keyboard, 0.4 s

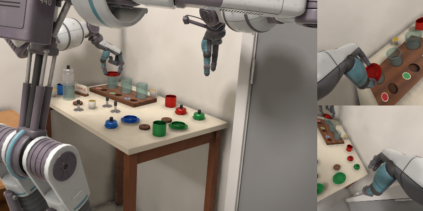R 202 317 1498, 0 100 0, 25 0 97, 72, tips 22 12 153, 34 104 155, 10 104 154. L -221 473 2069, 2 100 0, -88 2 -48, 34, tips 20 -21 153, 22 -95 155, 8 -56 78. Base. Camera 581, 1 30 95, 100 -4 0

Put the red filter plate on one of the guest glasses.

L> r1 q1 z4 thumb -1 9 0 index -1 -8 0
